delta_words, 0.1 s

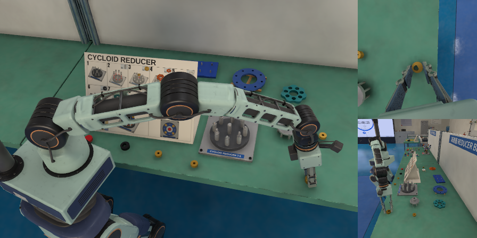R 341 998 635, 24 97 0, 1 0 -100, 33. Base. Camera 1024, -6 74 67, 100 8 0

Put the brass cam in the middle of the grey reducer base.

R up 7 close 31
